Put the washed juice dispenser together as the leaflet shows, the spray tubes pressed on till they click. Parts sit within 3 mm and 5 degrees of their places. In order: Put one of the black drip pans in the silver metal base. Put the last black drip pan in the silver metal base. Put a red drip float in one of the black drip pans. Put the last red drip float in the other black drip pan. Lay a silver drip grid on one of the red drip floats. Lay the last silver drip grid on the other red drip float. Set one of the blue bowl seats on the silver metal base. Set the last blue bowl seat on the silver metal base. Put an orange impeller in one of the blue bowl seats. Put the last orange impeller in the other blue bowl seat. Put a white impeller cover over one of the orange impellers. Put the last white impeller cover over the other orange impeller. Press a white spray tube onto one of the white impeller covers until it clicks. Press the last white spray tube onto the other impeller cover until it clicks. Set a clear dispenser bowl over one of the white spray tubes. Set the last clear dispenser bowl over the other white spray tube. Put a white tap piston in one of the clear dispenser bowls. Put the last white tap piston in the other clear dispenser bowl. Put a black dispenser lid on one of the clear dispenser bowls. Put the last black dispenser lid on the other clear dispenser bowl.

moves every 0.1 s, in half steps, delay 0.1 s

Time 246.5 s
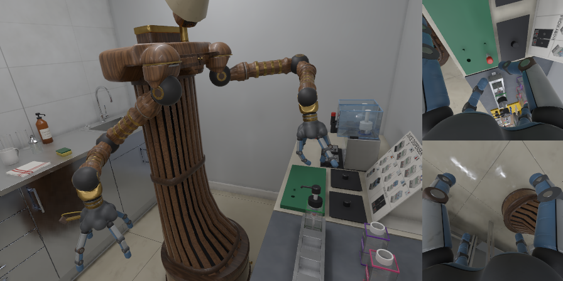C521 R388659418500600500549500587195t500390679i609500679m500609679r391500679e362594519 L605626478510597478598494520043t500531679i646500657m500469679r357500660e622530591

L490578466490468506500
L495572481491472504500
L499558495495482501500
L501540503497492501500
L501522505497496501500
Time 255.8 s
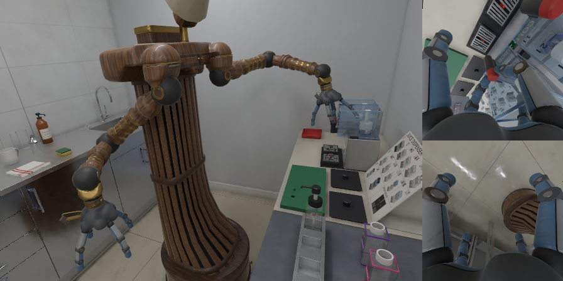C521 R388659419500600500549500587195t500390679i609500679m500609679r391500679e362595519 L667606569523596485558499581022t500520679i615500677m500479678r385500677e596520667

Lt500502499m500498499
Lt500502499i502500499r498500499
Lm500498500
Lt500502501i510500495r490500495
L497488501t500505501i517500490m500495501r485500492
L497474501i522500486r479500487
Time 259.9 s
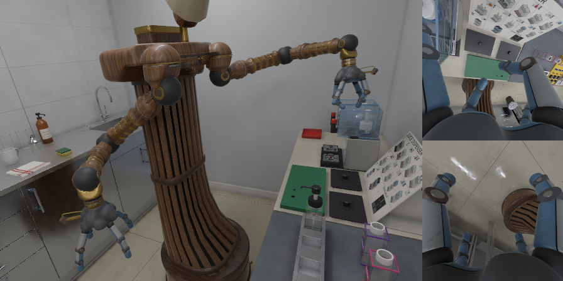C521 R388659418500600500549500587195t500390679i609500679m500609679r391500679e362595519 L660575519500597474554478419044t500532678i646500658m500469679r354500657e616517630

L504546489501534494500
L503546490501534494500
L503546495503534495500
L502548497503536495500
L500546496503536495500
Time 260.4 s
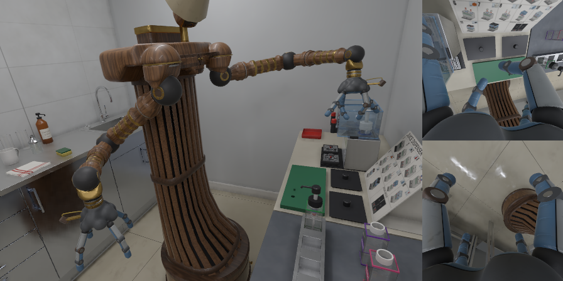C521 R388659418500600500549500587195t500390679i609500679m500609679r391500679e362595519 L662587516496597477526479406044t500532678i646500658m500469679r354500657e618523626

L499546497503534495500
L498548499501534494500
L497548501501534494500
L499546502503536495500
L499546502503536495500
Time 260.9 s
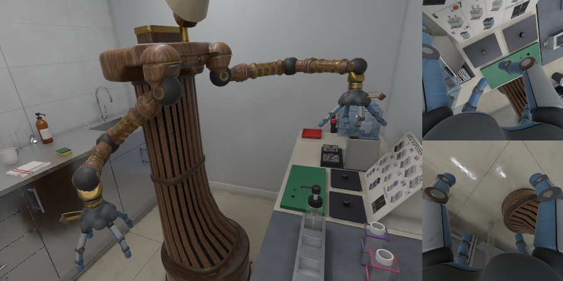C521 R388659418500600500549500587195t500390679i609500679m500609679r391500679e362595519 L662601516493598481491480402044t500532678i646500658m500469679r354500657e619531622

L497548501503534495500
L497548501504534493500
L498548499504534493500
L498546499503534495500
L499546502503536495500
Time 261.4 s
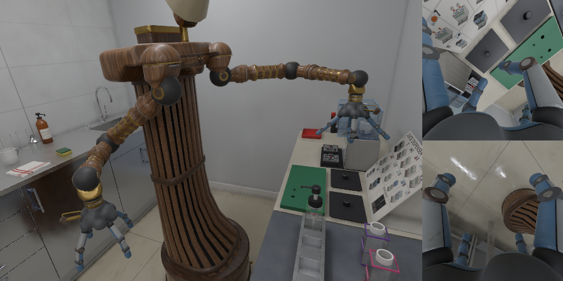C521 R388659418500600500549500587195t500390679i609500679m500609679r391500679e362595519 L662616516493599487454485413044t500532678i646500658m500469679r354500657e620538617

L497546501501536494500
L497548501501534494500
L497548501503534495500
L498546499503536495500
L499548502503536495500
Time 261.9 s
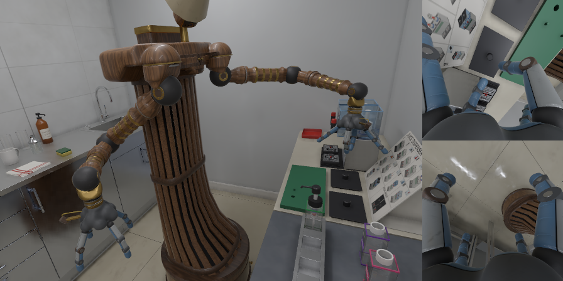C521 R388659418500600500549500587195t500390679i609500679m500609679r391500679e362595519 L662630516494599492426490434044t500532678i646500658m500469679r354500657e620544613

L497548501503534495500
L498546499503534495500
L499546502503534495500
L497548501503536495500
L497548501501536494500
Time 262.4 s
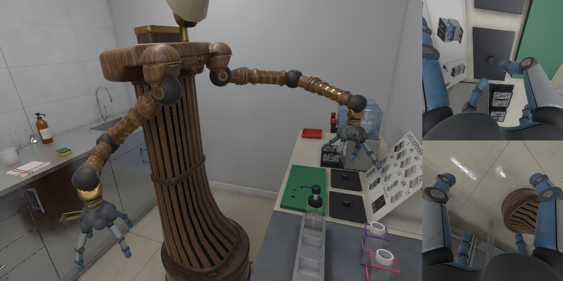C521 R388659418500600500549500587195t500390679i609500679m500609679r391500679e362595519 L662643516496600497408495460044t500532678i646500658m500469679r354500657e620549609

L497544501501532494500e497526489
L499540502503530495500
L497534501502524497500
L499528502499512497500
L499522502501504498500
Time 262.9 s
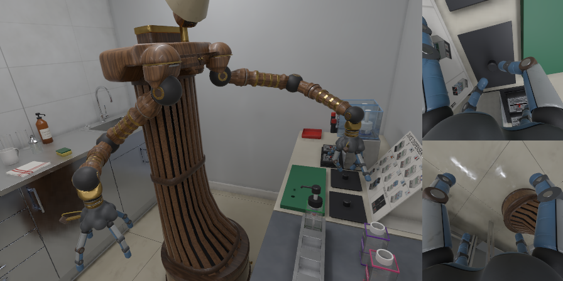C521 R388659418500600500549500587195t500390679i609500679m500609679r391500679e362595519 L662656516499600500400499491044t500532678i646500658m500469679r354500657e620555606

L499512502501502498500
L498504499
hold
hold
L499500502
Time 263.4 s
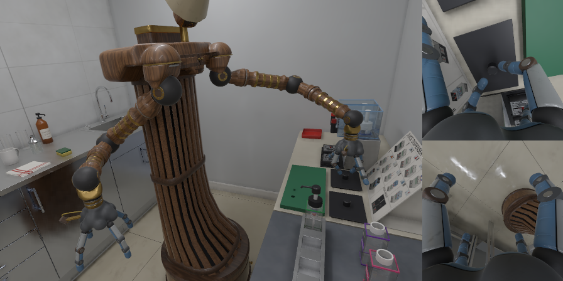C521 R388659418500600500549500587195t500390679i609500679m500609679r391500679e362595519 L662659516500600500400500492044t500532678i646500658m500469679r354500657e619556605

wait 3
L499498502
hold
hold
L499506502
L499516502
L499526502
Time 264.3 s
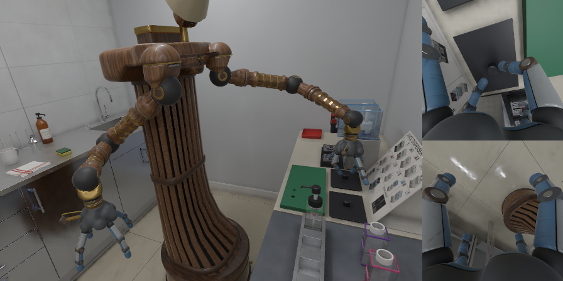C521 R388659418500600500549500587195t500390679i609500679m500609679r391500679e362595519 L662660516500600500400500492044t500532678i646500658m500469679r354500657e619556605

L499528502t500498500m500503500
L499520502t500493500m500508500
L497510501t500489500m500512500
L497504501t500489500m500511500
Lt500494497i499500501m500510495r501500501
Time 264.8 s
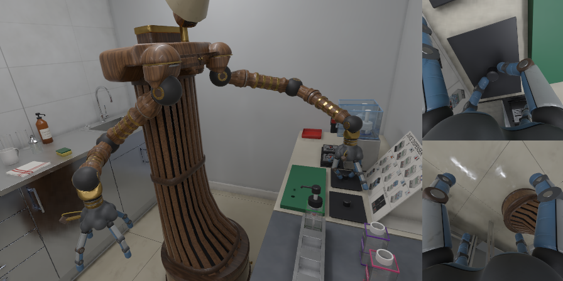C521 R388659418500600500549500587195t500390679i609500679m500609679r391500679e362595519 L662666516500600500400500492027t500524679i646500658m500477679r354500657e619560604

Lt500486492i496500504m500522487r504500504
Lt500478485i492500507m500534476r508500507
L499498502t500477485i491500507m500534476r509500508
Lt500477485i492500507m500534476r508500507
Lt500476485i492500506m500535475r509500506
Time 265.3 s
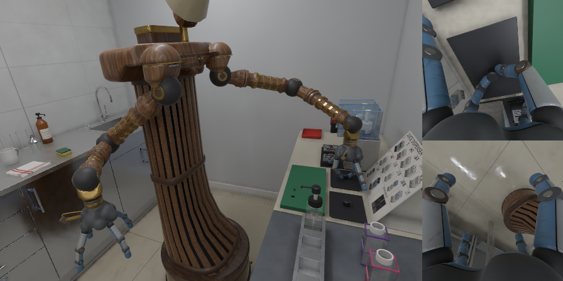C521 R388659418500600500549500587195t500390679i609500679m500609679r391500679e362595519 L662666516500600500400500492021t500521677i639500663m500480677r360500663e619560604

Li492500505r507500505
Li492500505r505500503
hold
L499494502i493500504
L499480502500498500500
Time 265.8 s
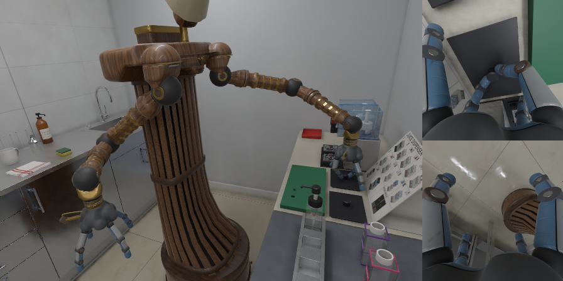C521 R388659418500600500549500587195t500390679i609500679m500609679r391500679e362595519 L662666516500600500400500492021t500521677i628500671m500480677r375500674e619560604

L499462502500494500500i494500503
L499434502500486500500i495500502
L497408501500478500500
L498394499500476500500i496500502r494500496
L499392502499474502500e507452511
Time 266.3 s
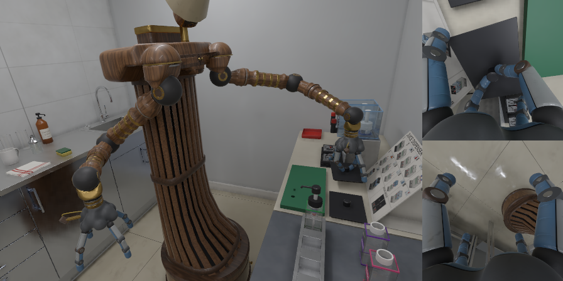C521 R388659418500600500549500587195t500390679i609500679m500609679r391500679e362594519 L662652516501600500402501481021t500521677i619500676m500480677r377500675e620552607

L499394502499474502500e505454512
L499394502502474501500e504450505
L500392500502474501500e503448502
L498392499500474500500e502444504
L499394502500474500500
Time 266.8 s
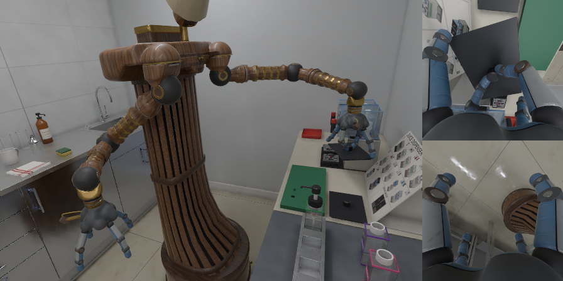C521 R388659418500600500549500587195t500390679i609500679m500609679r391500679e362594519 L662619516501600500411500455021t500521677i617500677m500480677r376500674e621534611

L499392502501474503500
L497392501501474503500
L497394501500474500500
L499394502500474500500
L502396508502474501500
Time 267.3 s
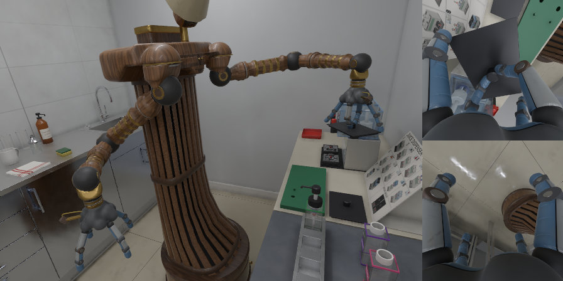C521 R388659418500600500549500587195t500390679i609500679m500609679r391500679e362594519 L662590516501600500425500434021t500521677i617500677m500480677r376500674e620518612

L515406525502474501500
L528420547500474500500
L541450568500474500500
L552478585500474500500
L555496591500474500500
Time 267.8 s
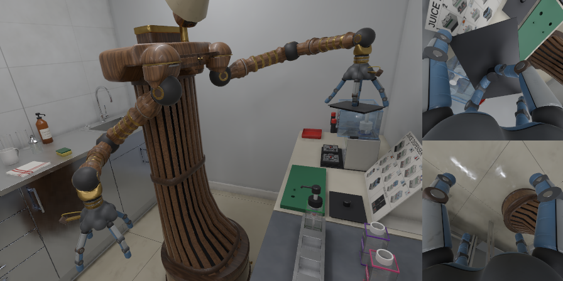C521 R388659418500600500549500587195t500390679i609500679m500609679r391500679e362594519 L668570525500600500443501418021t500521677i617500677m500480677r376500674e618508616

L555500591500474500500
L554502588500474500500
L554500588501474498500
L553500590501474498500
L553500590501474498500
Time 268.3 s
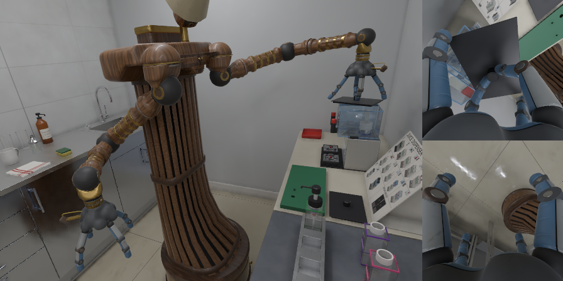C521 R388659419500600500549500587195t500390679i609500679m500609679r391500679e362594519 L684570550500600500465500406021t500521677i617500677m500480677r376500674e615509628

L553502587501474498500
L554502588501474498500
L554500588501474498500
L551502586501474498500
L545510578503476499500
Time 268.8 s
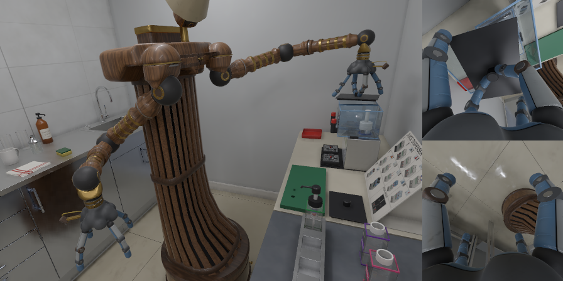C521 R388659419500600500549500587195t500390679i609500679m500609679r391500679e362594519 L702571578500600500493500400021t500521677i617500677m500480677r376500674e614511633

L537516564503480499500
L522520537501486498500
L510522515501492498500
L500516504
L497506501
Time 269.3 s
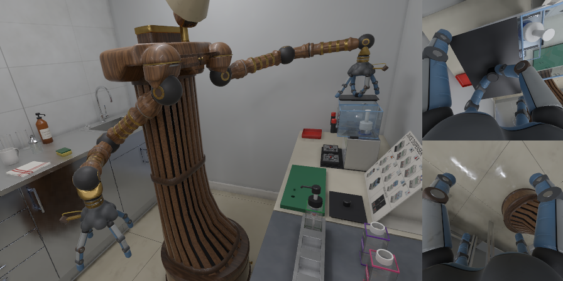C521 R388659419500600500549500587195t500390679i609500679m500609679r391500679e362594519 L710577591499600500508500400021t500521677i617500677m500480677r376500674e615514632

L497500498501500498500
L497498498
hold
hold
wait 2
L495496497
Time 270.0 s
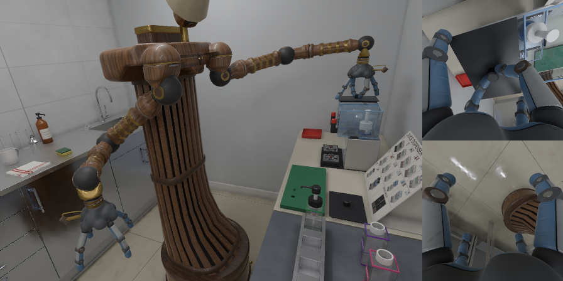C521 R388659419500600500549500587195t500390679i609500679m500609679r391500679e362594519 L710578591500600501508501400021t500521677i617500677m500480677r376500674e615515633

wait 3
L496496500
hold
hold
L497498498504500500500
L497502498507498500500
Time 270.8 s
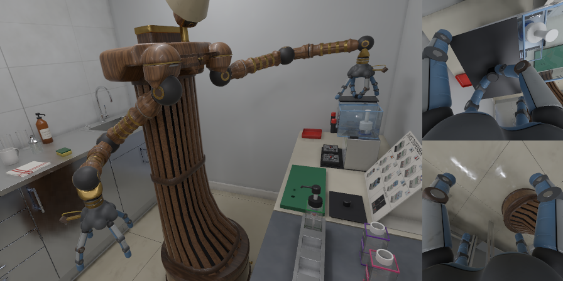C521 R388659419500600500549500587195t500390679i609500679m500609679r391500679e362594519 L709578590500600501508501400021t500521677i617500677m500480677r376500674e615515633

L498504496
L498504499503500499500
L497502498
L499498495
L499498495
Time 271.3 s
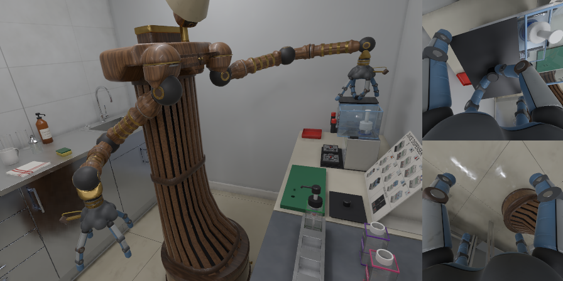C521 R388659419500600500549500587195t500390679i609500679m500609679r391500679e362594519 L709580590500600505508505400021t500521677i617500677m500480677r376500674e615515631

L497498498497500501500
L497502501496500500500
L495504504494500499500
L495506504494500499500
L495506504
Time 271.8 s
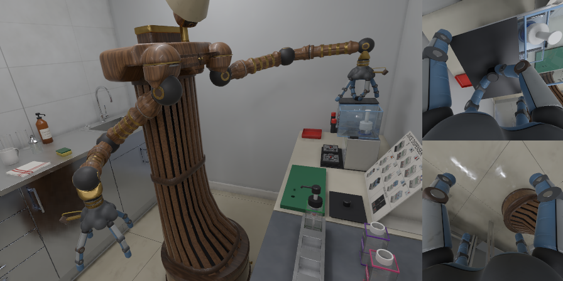C521 R388659419500600500549500587195t500390679i609500679m500609679r391500679e362594519 L709581590500600501508501400021t500521677i617500677m500480677r376500674e615516633

L497502501
hold
hold
hold
Lt500482489i499500500m501527482r496500498
Lt500494497m500510495r499500499
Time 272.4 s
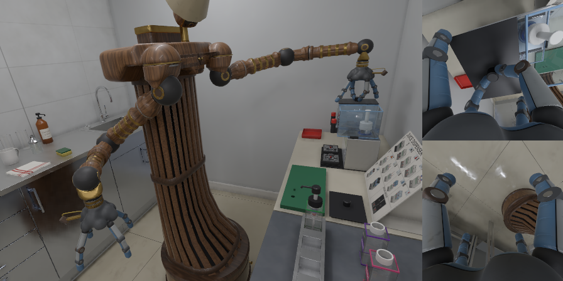C521 R388659419500600500549500587195t500390679i609500679m500609679r391500679e362594519 L709582590500600500508500400021t500521677i617500677m500480677r376500674e615517633

Lt500501500i501500500m500499500r501500500
Lt500501500i501500500m500499500r501500501
Lt500501500m500498500r504500502
Lt500502499r503500502
Lt500503500i503500498m500496500r499500500
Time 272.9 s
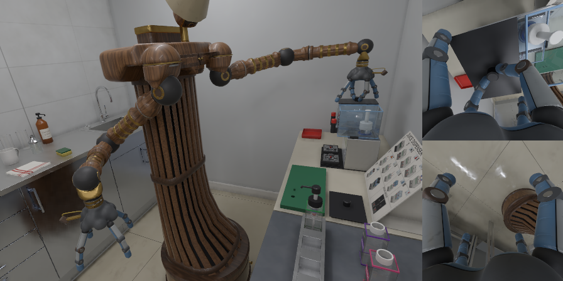C521 R388659419500600500549500587195t500390679i609500679m500609679r391500679e362594519 L709582590500600500508500400027t500524678i617500677m500477678r378500675e615517633

Lt500503500m500496500r498500499
Lt500501500i506500497m500496500r493500496
Lt500501501i515500491r492500495
L496496500t500503501i516500490m500497501r483500488
L496482500i516500489m500497501r488500492
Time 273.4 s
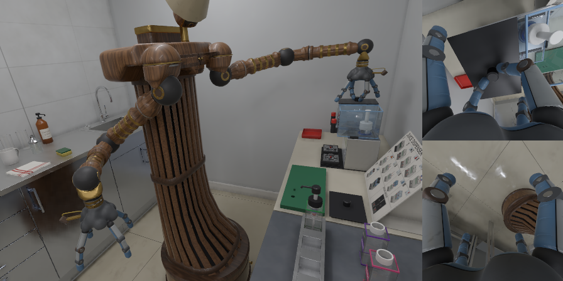C521 R388659419500600500549500587195t500390679i609500679m500609679r391500679e362594519 L709582590500600500508500400033t500526678i627500671m500473678r372500672e615517633

L498468499t500505501i512500491m500496501
L496460495500498500500i509500493m500496500r493500494
L490462489500494500500i507500495r492500493
L475464464500488500500i505500496r491500492
L460468434500482500500r492500493
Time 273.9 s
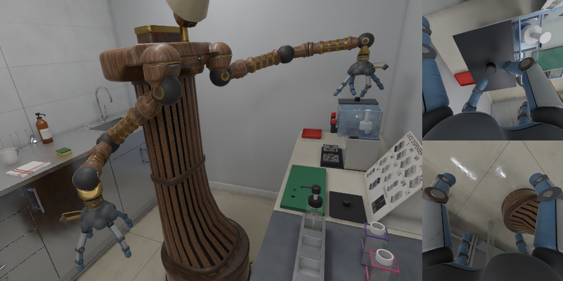C521 R388659419500600500549500587195t500390679i609500679m500609679r391500679e362594519 L708574588500600500512500401043t500531679i645500659m500469679r360500663e614513633

L448480415500478500500r495500496
L443494408500478500500r496500496
L443502408500478500500i503500497r499500499
L443508408499476502500i503500497
L443512408499476502500i503500497
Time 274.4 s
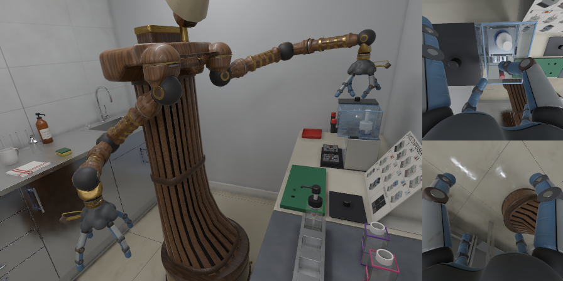C521 R388659419500600500549500587195t500390679i609500679m500609679r391500679e362594519 L693572561501600501535501406044t500531679i641500662m500468679r354500657e614508630

L445514409499478502500i503500497
L445514409497478501500i503500497
L444516411497478501500i503500497
L444514411499478502500i503500497e514512457
L445514409500478500500e513508452
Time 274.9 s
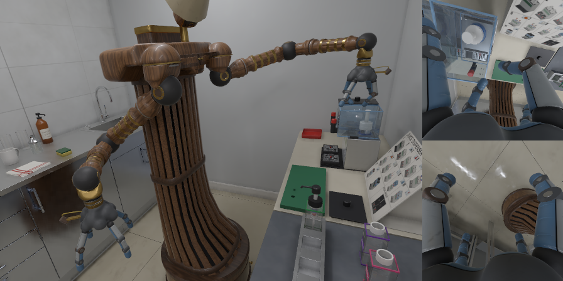C521 R388659418500600500549500587195t500390679i609500679m500609679r391500679e362594519 L679576538500600501554500416044t500531679i638500664m500468679r354500658e616508623

L445516409500476500500i505500496
L443514408497476501500
L445512409497478501500
L444514411500478500500i505500496
L444514411500478500500i505500496
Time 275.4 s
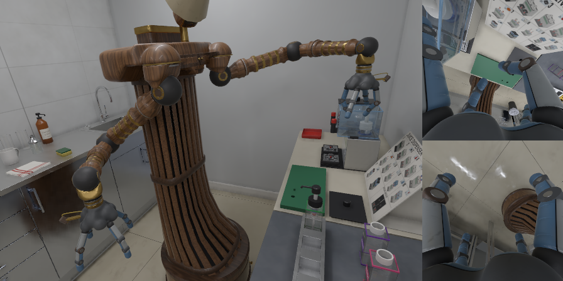C521 R388659418500600500549500587195t500390679i609500679m500609679r391500679e362594519 L664580512500600501572500430044t500531679i642500661m500468679r354500658e619509608

L447514410498478499500
L446516412498478499500
L446520412497478501500i502500498
L447528413497478501500
L449538418500478500500
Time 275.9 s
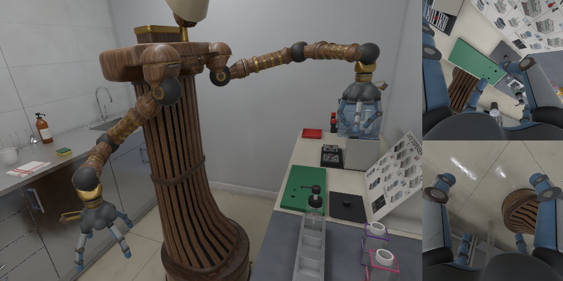C521 R388659418500600500549500587195t500390679i609500679m500609679r391500679e362594519 L649586486500600500585500448044t500531679i644500659m500468679r354500658e620510588

L452550425500476500500
L458562431498476499500
L464578444498478499500
L471588455498478499500
L479596469498478499500
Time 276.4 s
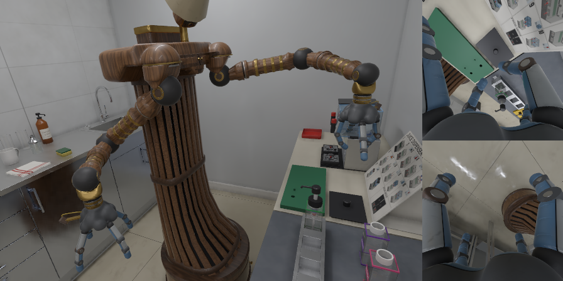C521 R388659418500600500549500587195t500390679i609500679m500609679r391500679e362594519 L637604466500600501595501469044t500531679i644500659m500468679r354500658e618518569

L485600482497478501500
L491602492498478499500
L497604498498476499500
L499606502497476498500
L498604503497478498500
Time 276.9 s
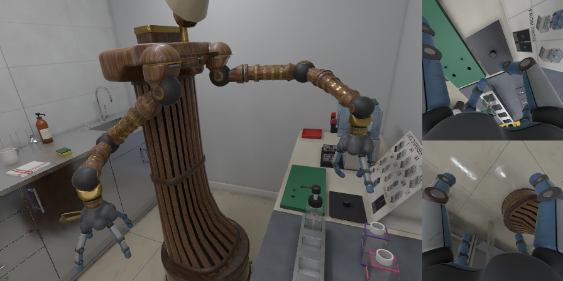C521 R388659418500600500549500587195t500390679i609500679m500609679r391500679e362594519 L634636462500600501600500494044t500531679i644500659m500468679r354500658e617537560

L500594504498480499500
L501582503498482499500
L501562503498488499500
L498540503
L498522503499498497500
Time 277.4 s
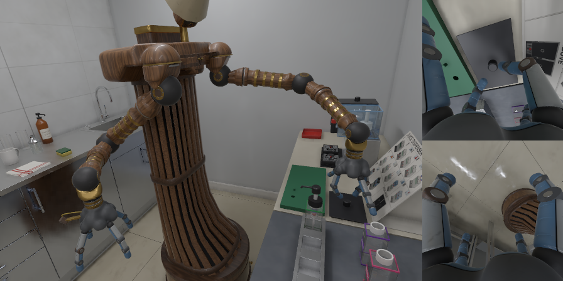C521 R388659418500600500549500587195t500390679i609500679m500609679r391500679e362594519 L634657462499600500600501508044t500531679i644500659m500468679r354500658e614549557

L500510504
L501504503500500500500
hold
L499498502
hold
hold
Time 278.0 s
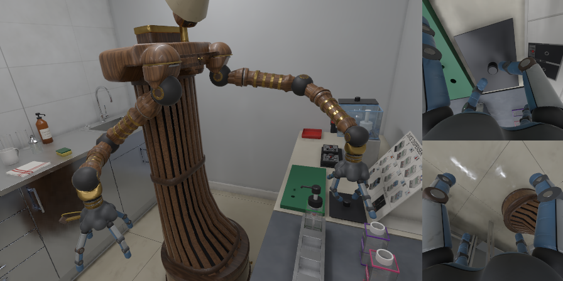C521 R388659418500600500549500587195t500390679i609500679m500609679r391500679e362594519 L635659462500600500600500508044t500531679i644500659m500468679r354500658e614550557

hold
L500498504
L501498505
L501498505
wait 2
L499508502
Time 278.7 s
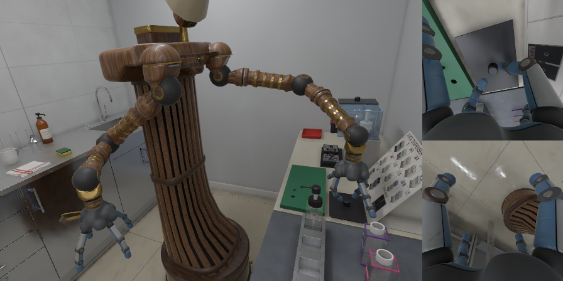C521 R388659418500600500549500587195t500390679i609500679m500609679r391500679e362594519 L635659462500600500600500508044t500531679i644500659m500468679r354500658e614550557

L499518502
L498526503
L501526503t500497500i502500498m500502500
L501520503t500491500m500508500
L499510502t500488500m500511500
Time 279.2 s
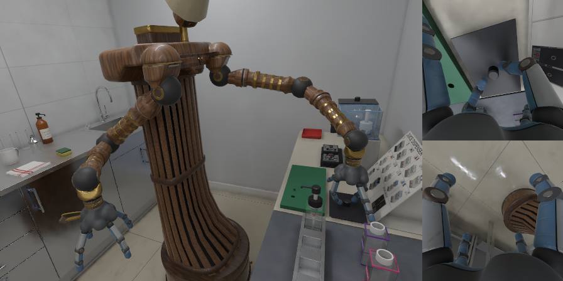C521 R388659418500600500549500587195t500390679i609500679m500609679r391500679e362594519 L635665462500600500600500508041t500530679i644500660m500469679r354500658e613554556

Lt500494500m500512500
L498500503t500495500m500505500
Lt500495498m500506497
Lt500484492i499500500m500518489r504500504
Lt500478486i495500504m500530480r507500506
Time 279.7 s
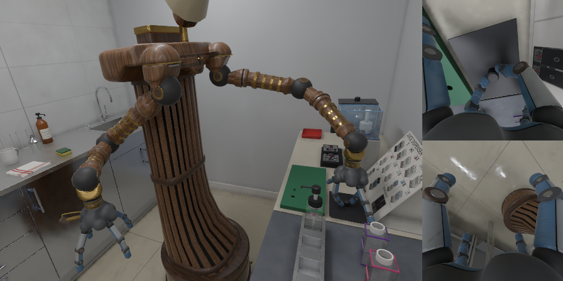C521 R388659418500600500549500587195t500390679i609500679m500609679r391500679e362594519 L635665462500600500600500508024t500521679i643500660m500478679r354500658e613554556

Lt500480487i492500506m500528482r507500506
Lt500480488i494500505r508500506
Lt500479488i496500503m501530481r508500506
L499498502t500478486i498500501m501532479r508500506
Lr508500505
